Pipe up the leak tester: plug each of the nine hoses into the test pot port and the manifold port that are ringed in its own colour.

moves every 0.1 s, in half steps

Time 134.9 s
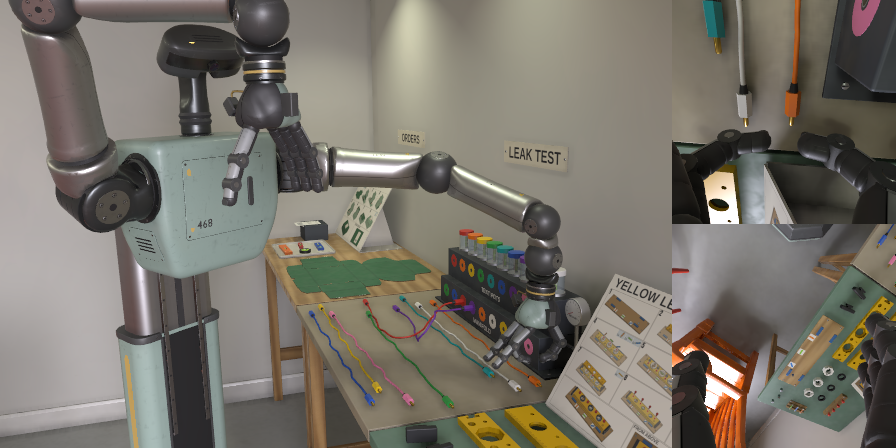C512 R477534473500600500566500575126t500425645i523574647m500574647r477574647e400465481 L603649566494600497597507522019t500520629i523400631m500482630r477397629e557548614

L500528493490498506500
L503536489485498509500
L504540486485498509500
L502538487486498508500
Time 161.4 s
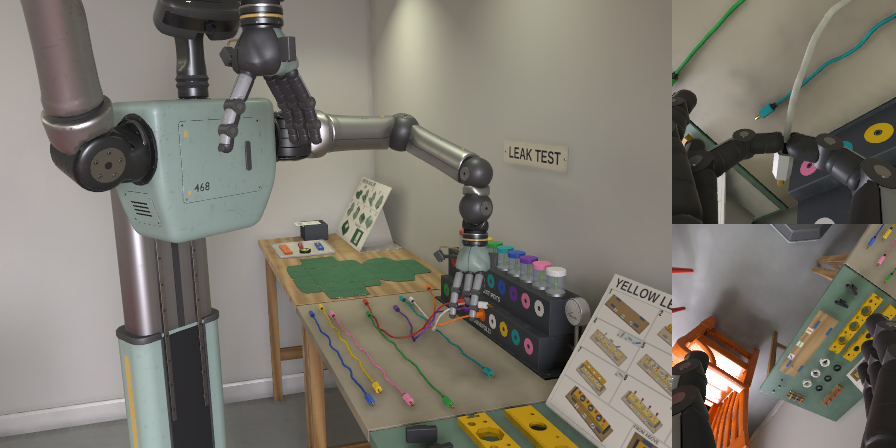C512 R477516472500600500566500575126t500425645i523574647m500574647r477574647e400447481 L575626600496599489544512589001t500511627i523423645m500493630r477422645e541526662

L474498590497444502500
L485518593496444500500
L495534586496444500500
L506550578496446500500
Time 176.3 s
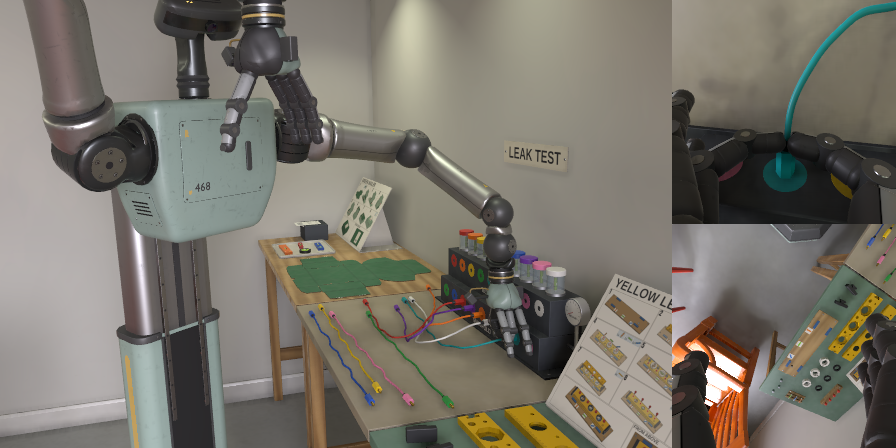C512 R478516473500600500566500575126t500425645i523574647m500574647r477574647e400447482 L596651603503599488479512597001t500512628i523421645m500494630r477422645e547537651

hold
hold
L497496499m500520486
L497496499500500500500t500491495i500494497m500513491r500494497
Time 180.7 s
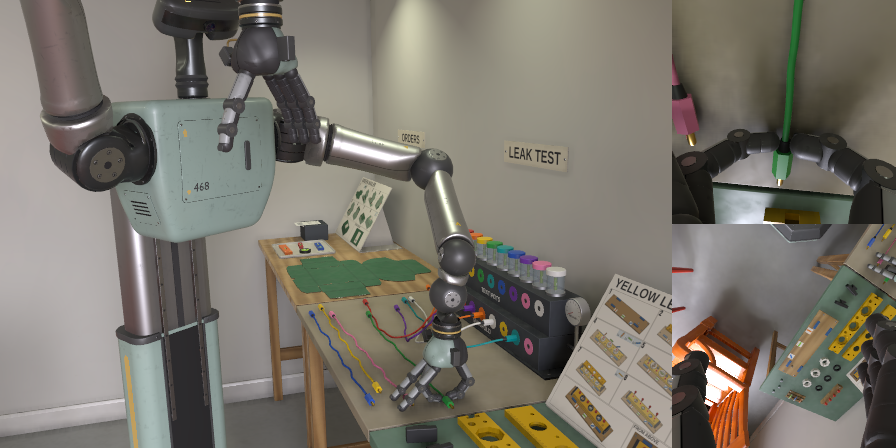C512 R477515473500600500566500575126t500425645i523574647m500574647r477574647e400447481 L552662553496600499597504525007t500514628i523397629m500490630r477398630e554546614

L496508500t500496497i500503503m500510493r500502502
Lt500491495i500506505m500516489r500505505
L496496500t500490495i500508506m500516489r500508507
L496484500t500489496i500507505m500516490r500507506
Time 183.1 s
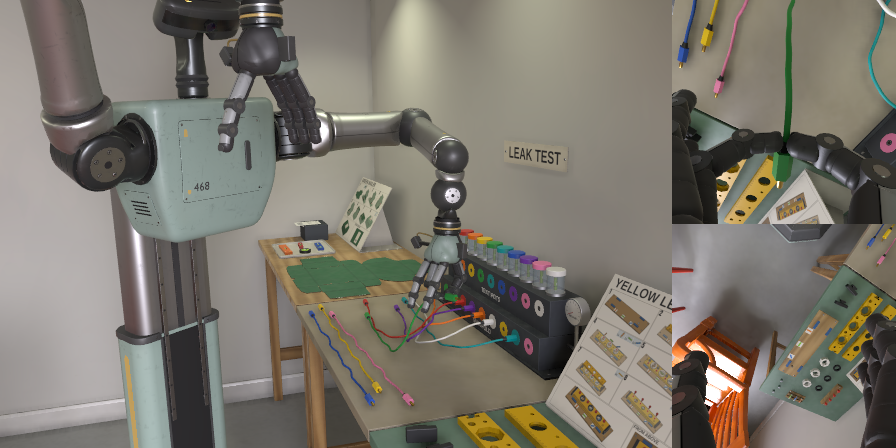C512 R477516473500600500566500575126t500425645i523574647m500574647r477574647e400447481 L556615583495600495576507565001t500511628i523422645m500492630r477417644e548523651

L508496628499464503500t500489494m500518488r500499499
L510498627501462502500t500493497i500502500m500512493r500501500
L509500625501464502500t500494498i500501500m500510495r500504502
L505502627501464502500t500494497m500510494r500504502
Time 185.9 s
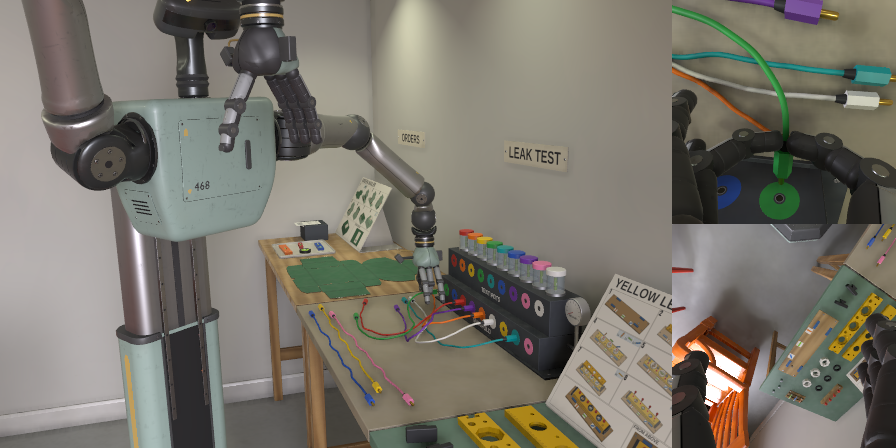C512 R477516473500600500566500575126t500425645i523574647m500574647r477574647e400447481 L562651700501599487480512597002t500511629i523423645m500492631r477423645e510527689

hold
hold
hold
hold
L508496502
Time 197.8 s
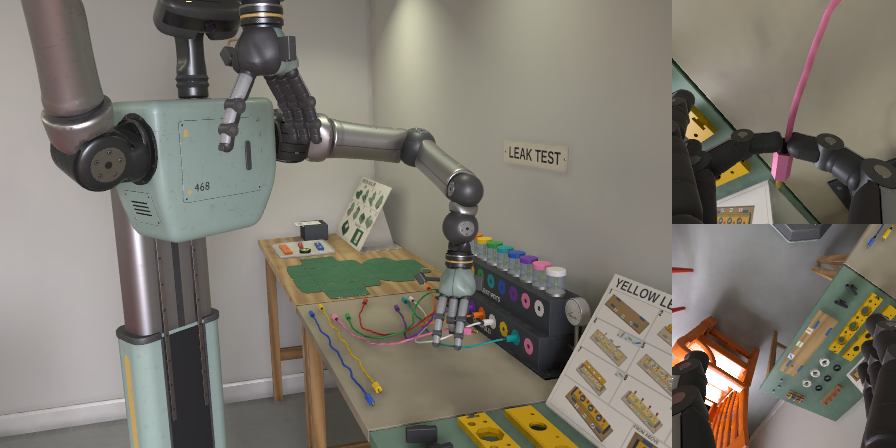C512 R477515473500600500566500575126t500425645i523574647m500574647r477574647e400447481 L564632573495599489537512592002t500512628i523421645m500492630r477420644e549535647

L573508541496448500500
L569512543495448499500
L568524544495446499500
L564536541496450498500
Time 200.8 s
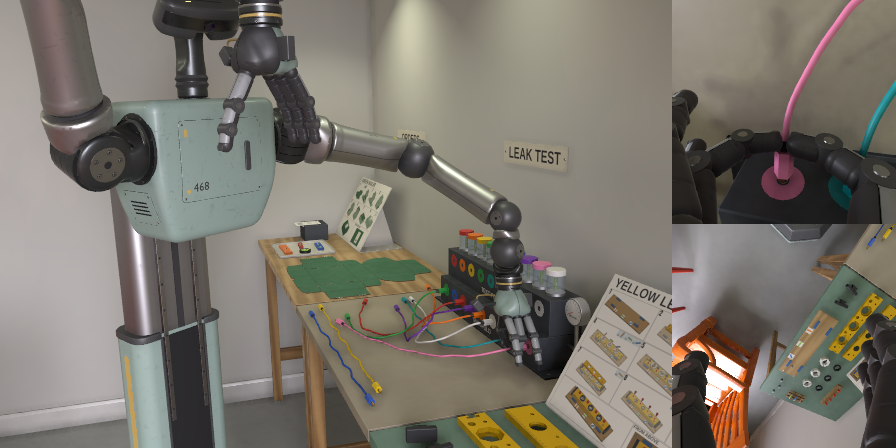C512 R477515473501600500566500575126t500425645i523574647m500574647r477574647e400447481 L598651589503599483481517597002t500511628i523423645m500492631r477423646e549543645

L523492500t500490494m500517489
L525492504t500489493m500518487
L529492506t500488493m500520486
L531494505t500487492m500521485
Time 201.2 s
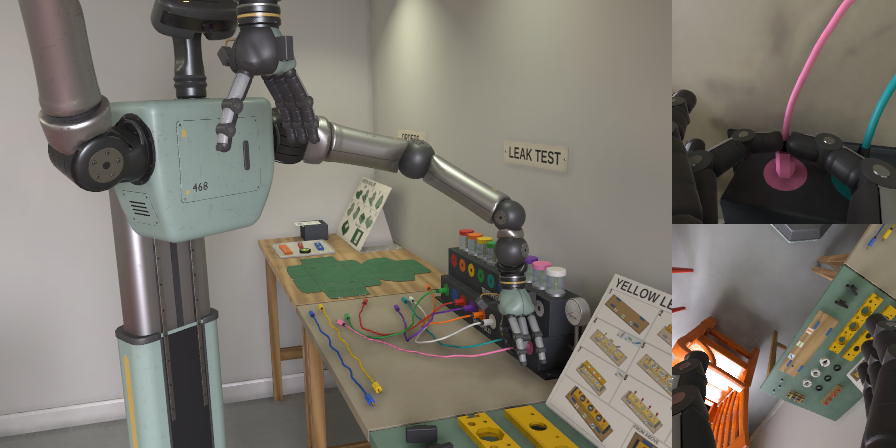C512 R476515473501600500566500575126t500425645i523574647m500574647r477574647e400447481 L600651589502599484481516597001t500511628i523422645m500492631r477422645e549543642

L534494503
L538492501
L542490501498498497500
L542488501
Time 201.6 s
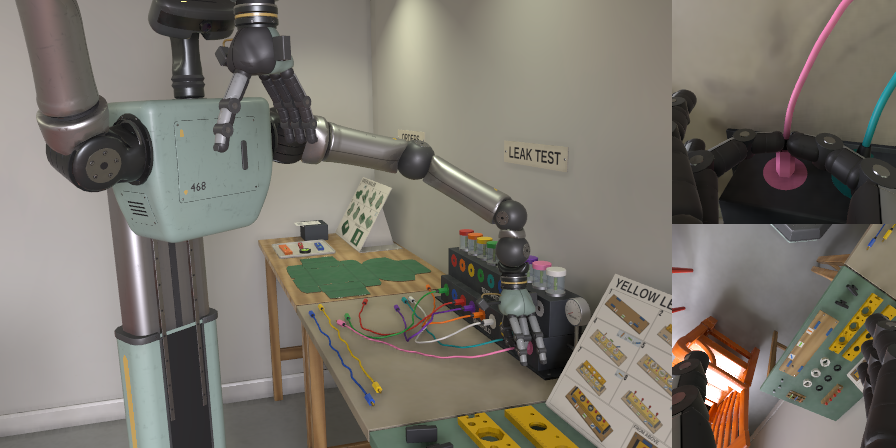C512 R475515472501600500566500575126t500425645i523574647m500574647r477574647e400447481 L600651589501599484480516597001t500512629i523422645m500493631r477422645e550544641

L539488503t500487492m500519486
L527492503t500487492i500499499m500517488r500499499
L513496499
L503498498i500498499m500518487r500498499
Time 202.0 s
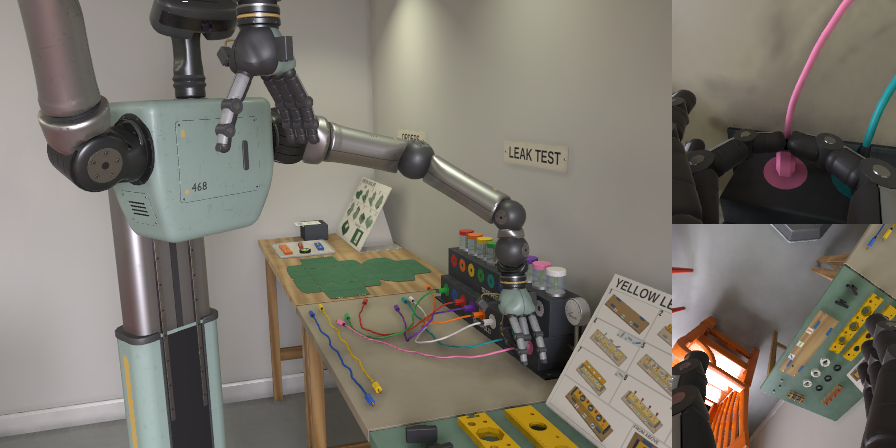C512 R476516472501600500566500575126t500425645i523574647m500574647r477574647e400447481 L600651589503599484480516597001t500512629i523422645m500494630r477422645e549543643

L496498498t500488493i500497499m500516489r500497499
L495498499t500491495i500496499m500512492r500496498
Lt500493497i500494498m500508495r500495497
L496498498t500495498i500493496m500505497r500492496
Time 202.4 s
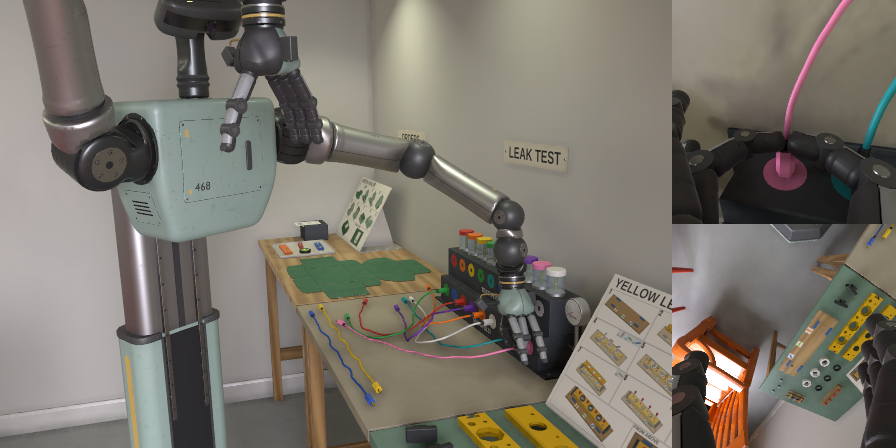C512 R477516473500600500566500575126t500425645i523574647m500574647r477574647e400447481 L600651589503599483480517596001t500512629i523417643m500493631r477418643e549543644

Li500492495r500491495
Lt500495498i500493495r500492495
L497498499t500498499i500492495m500502498r500493495
L497496499500500500500t500503499i500490493m500495499r500491493
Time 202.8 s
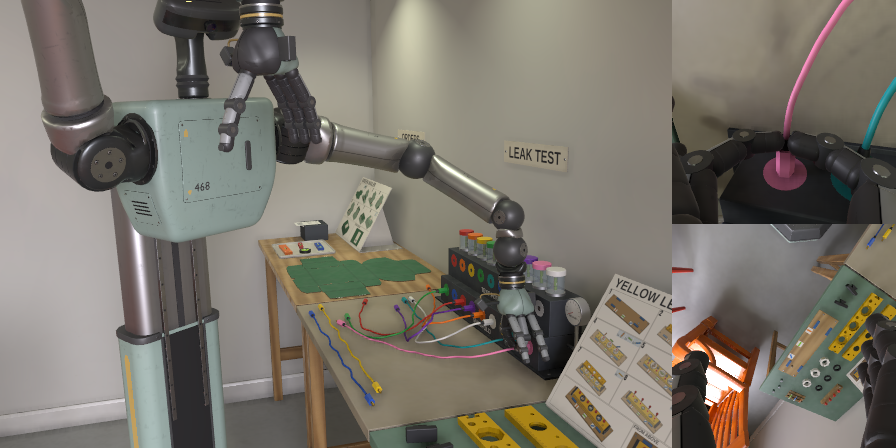C512 R477515473500600500566500575126t500425645i523574647m500574647r477574647e400447481 L600651589503599483480517596002t500512629i523408638m500492631r477408638e549543644

Lt500507500i500490492m500491500r500489492
L497492499t500507500i500492494m500490500
L496478500t500506500m500493500
L494460501t500503500m500497500
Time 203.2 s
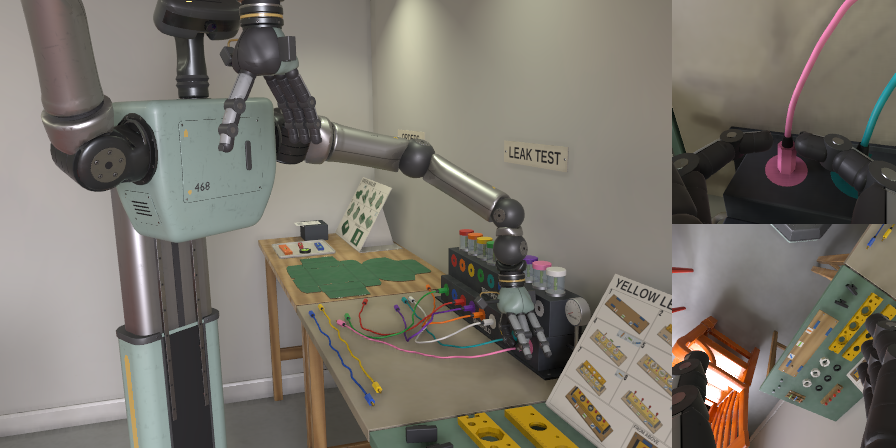C512 R477516473500600500566500575126t500425645i523574647m500574647r477574647e400447481 L599649589503599483480517596018t500519629i523398630m500483630r477398630e549542645

L490436499502506499500t500501500
L482418497502516499500e502464515
L451430487503534501500
L420452478503550501500
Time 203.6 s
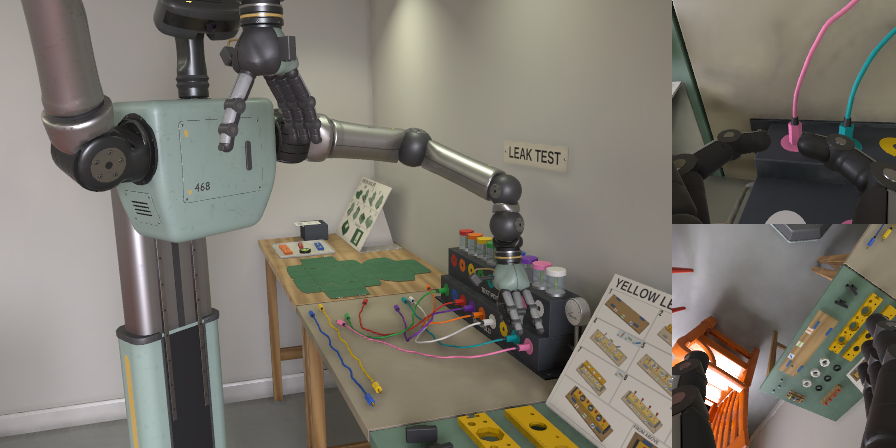C512 R477515473500600500566500575126t500425645i523574647m500574647r477574647e400447481 L594634588501599484493516598019t500520629i523397629m500482630r477398630e548535650

L403474474503558501500
L398490472504558500500
L395500471504558500500
L394508470503560501500
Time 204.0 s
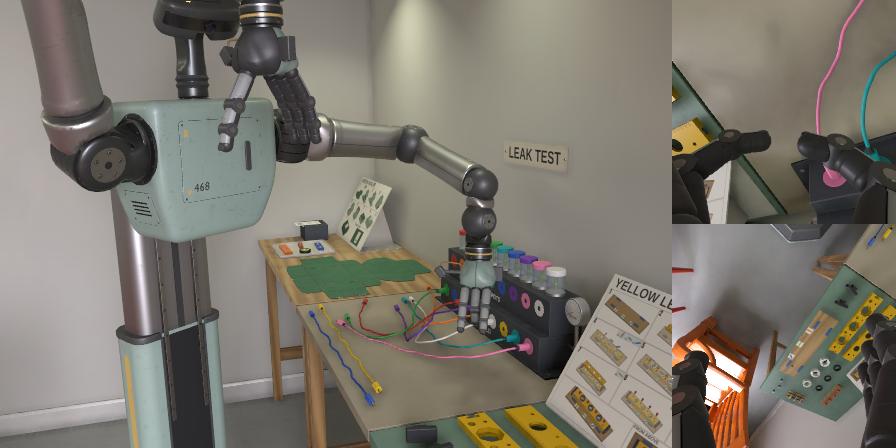C512 R477515473500600500566500575126t500425645i523574647m500574647r477574647e400447481 L572631582495599488536513592019t500520629i523397629m500482630r477398630e547534652

L397514470503558501500
L398518472503556498500
L398522472502558499500e513516467
L399526471502558499500e516516460
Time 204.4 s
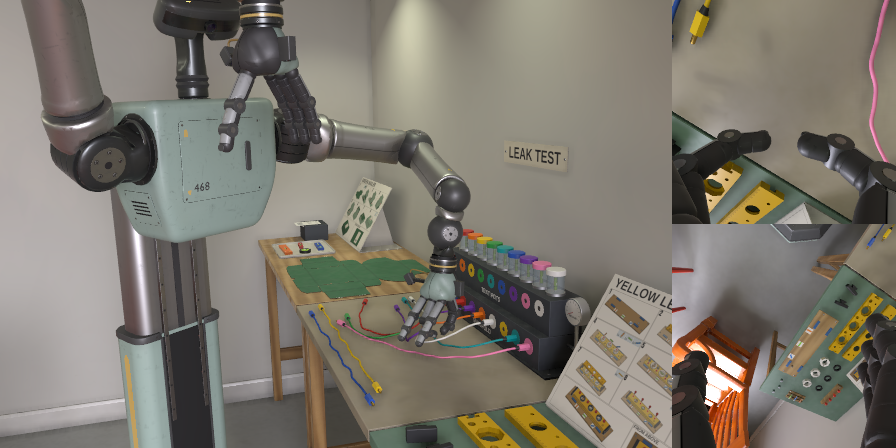C512 R477515473500600500566500575126t500425645i523574647m500574647r477574647e400447481 L550636575492599493573511567019t500520629i523397629m500482630r477398630e548537648

L399532471501558497500
L403534474501556497500
L407534476502546499500
L420530478502532499500
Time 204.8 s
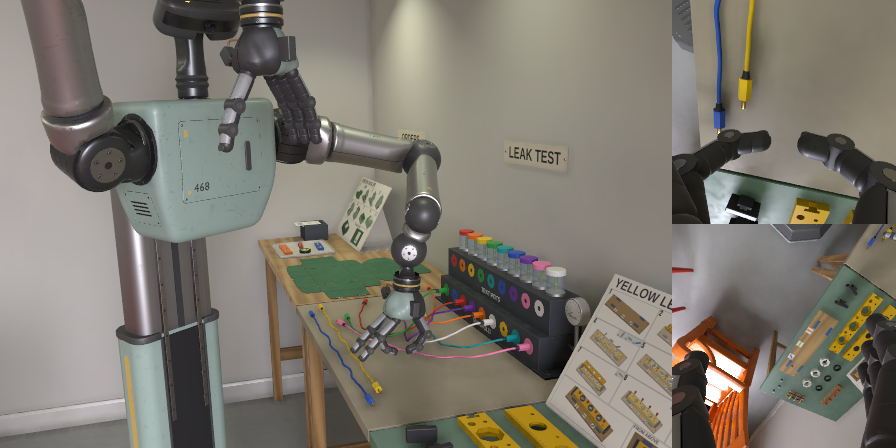C512 R477516473500600500566500575126t500425645i523574647m500574647r477574647e400447481 L529643569491600497594509532019t500520629i523397629m500482630r477398630e551544637

L437524484500518500500
L456514489
L476506495500500500500
L493502500
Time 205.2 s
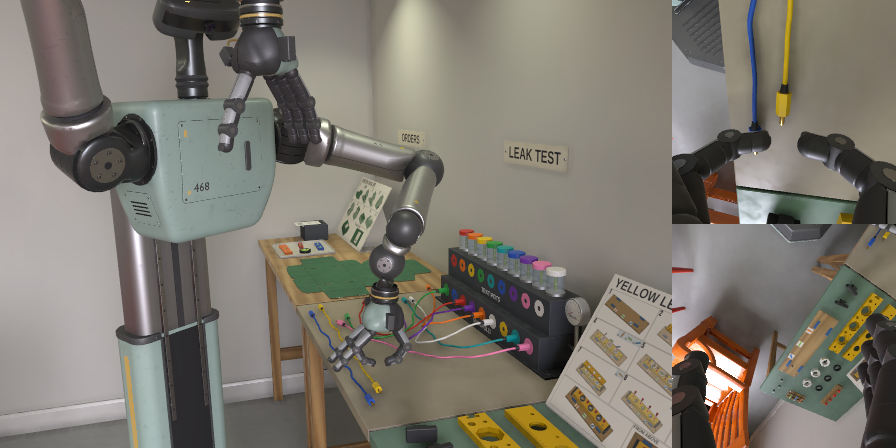C512 R477516473500600500566500575126t500425645i523574647m500574647r477574647e400447481 L519647567492600498597509525019t500520629i523397629m500482630r477398630e552549630

hold
hold
hold
hold
L496508505
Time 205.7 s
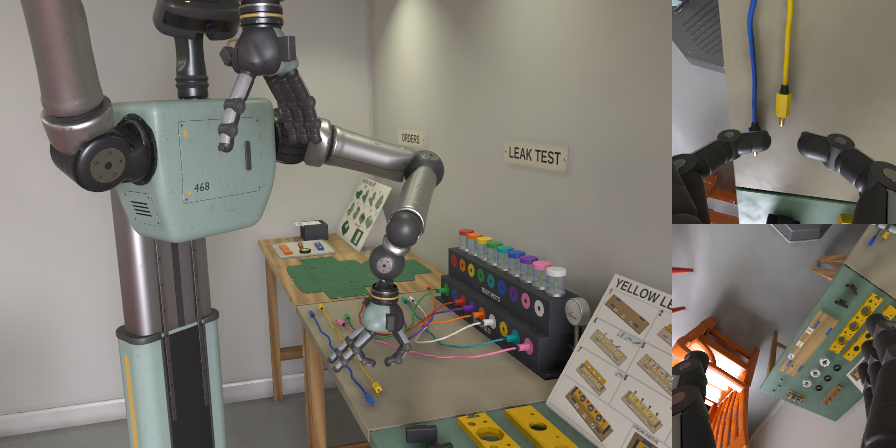C512 R477516473500600500566500575126t500425645i523574647m500574647r477574647e400447481 L519647567491600498597509525019t500520629i523397629m500482630r477398630e552549630

L492518510
L489530516
L488538519
L486542520
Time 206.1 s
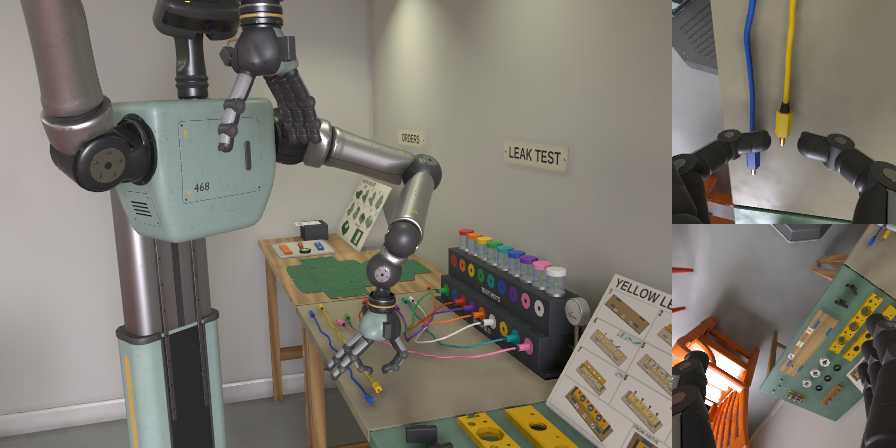C512 R477516473500600500566500575126t500425645i523574647m500574647r477574647e400447481 L517654570491600499596509525019t500520629i523397629m500482630r477398630e550552632

L487540517497498499500
L491532512
L496522505t500497500m500502500e498506497
L497512499t500494500m500505500
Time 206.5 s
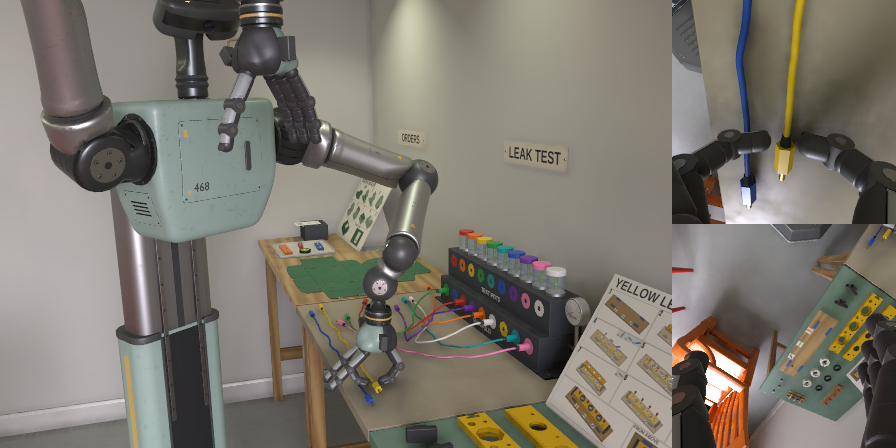C512 R477515473500600500566500575126t500425645i523574647m500574647r477574647e400447481 L516661572491600498596509525019t500519629i523397629m500483630r477398630e549554633

L497506499
L497506499m500505500
L496506500t500498501m500505500
Lm500499500
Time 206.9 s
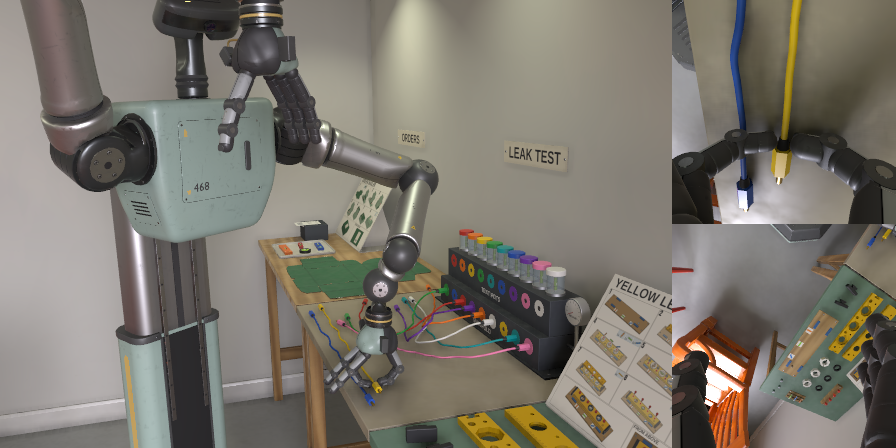C512 R477516473500600500566500575126t500425645i523574647m500574647r477574647e400447481 L516662572492600497596508526008t500514628i523397629m500488631r477398630e549554633

L494506501t500498499i500502502m500507496r500502501
Lt500493497i500506505m500515491r500505504
Lt500490494m500521486r500506505
L496496500t500490495i500506505m500518488r500506505
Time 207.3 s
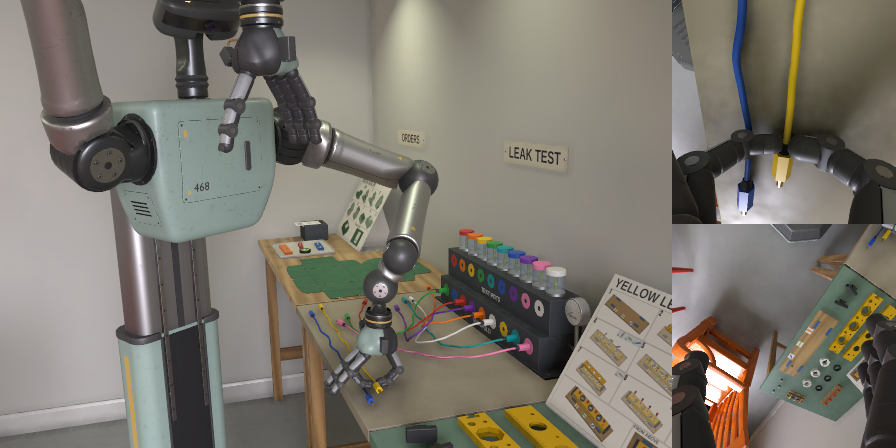C512 R477516473500600500566500575126t500425645i523574647m500574647r477574647e400447481 L516663572492600497596508526002t500512626i523402633m500492628r477402633e549555633

L496486500t500490496i500506505r500506505
L496470500i500506505m500517489r500507505
L498458501t500490495i500507505m500518488r500507504
L498454501t500489495m500519488r500507504
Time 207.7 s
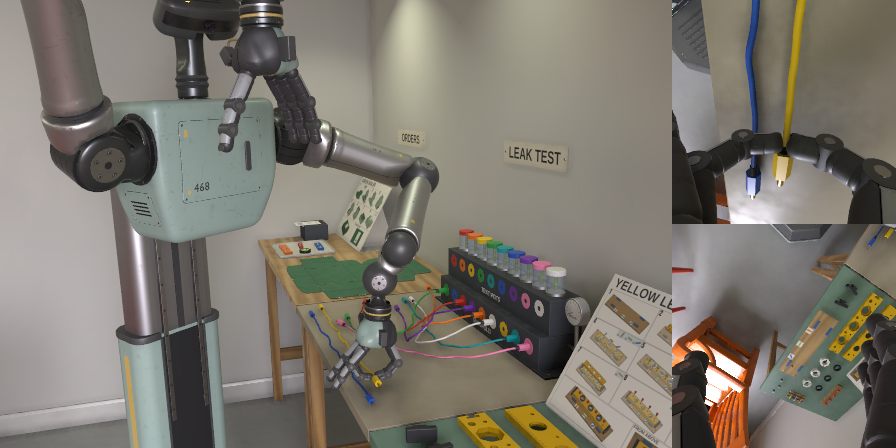C512 R477515473500600500566500575126t500425645i523574647m500574647r477574647e400447481 L516657572492600497596509525001t500511626i523408638m500492629r477410639e549552634

L497452499r500507504
L499456498i500502501r500507504
L498466501t500489494i500503501m500520487r500507504
L498480501t500488494i500503502m500520486r500506503
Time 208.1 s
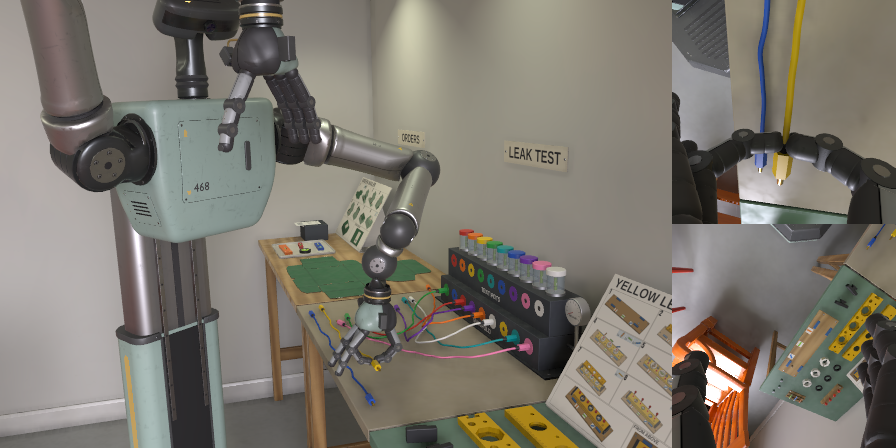C512 R477516473500600500566500575126t500425645i523574647m500574647r477574647e400447481 L516648572491600497596509525001t500511627i523413641m500492630r477418643e550549636

Li500504502r500505502
Lt500488493i500505503
Li500502501m500521485
Li500502501
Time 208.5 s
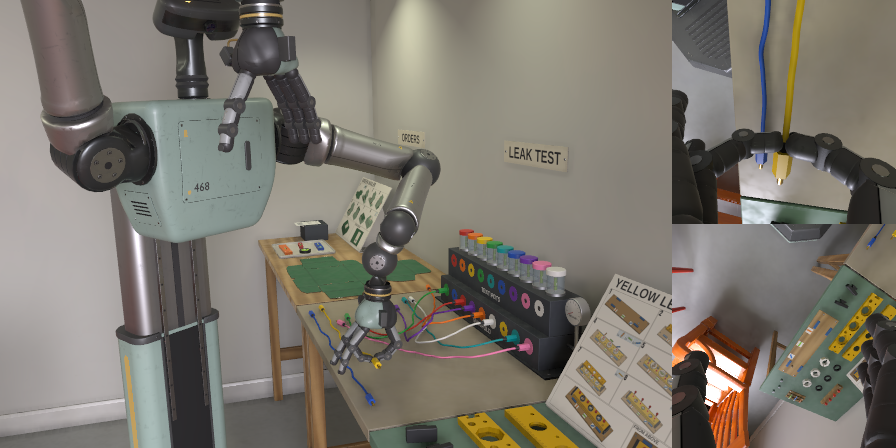C512 R477516473500600500566500575126t500425645i523574647m500574647r477574647e400447481 L516647572491600497596509526001t500510628i523417643m500492630r477423645e550548636

hold
L496500500
hold
L498500501i500502500
hold
Li500502501
Li500502501
